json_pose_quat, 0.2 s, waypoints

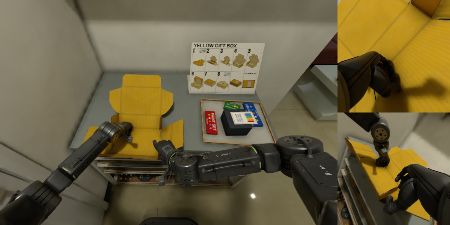R 387 42 863, 19 23 -95, 83 48 29, 25, tips 13 13 91, 13 65 92, 5 37 63, -8 33 55, -18 33 51. L 540 208 756, 0 0 -100, -98 18 0, 0, tips 15 -31 87, 16 -49 87, 6 -37 60, -8 -34 53, -18 -33 48. Base. Camera 125 -1 1455, 63 0 -78, 0 -100 0
{"right": {"position": [0.387, 0.042, 0.863], "rotation": [0.026, 0.489, 0.859, 0.151], "gripper": 0.025, "thumb": [0.013, 0.013, 0.091], "index": [0.013, 0.065, 0.092], "middle": [0.005, 0.037, 0.063], "ring": [-0.008, 0.033, 0.055], "little": [-0.018, 0.033, 0.051]}, "left": {"position": [0.540, 0.208, 0.756], "rotation": [0.001, 0.641, -0.768, 0.001], "gripper": 0.000, "thumb": [0.015, -0.031, 0.087], "index": [0.016, -0.049, 0.087], "middle": [0.006, -0.037, 0.060], "ring": [-0.008, -0.034, 0.053], "little": [-0.018, -0.033, 0.048]}, "base": [0.000, 0.000, 0.000]}

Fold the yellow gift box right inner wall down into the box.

{"right": {"position": [0.380, 0.098, 0.838], "rotation": [0.039, 0.498, 0.852, 0.157], "middle": [0.005, 0.037, 0.062], "little": [-0.018, 0.032, 0.050]}, "left": {"position": [0.537, 0.209, 0.744], "rotation": [0.005, 0.642, -0.766, -0.006], "gripper": 0.005, "thumb": [0.015, -0.027, 0.090], "index": [0.015, -0.052, 0.091]}}
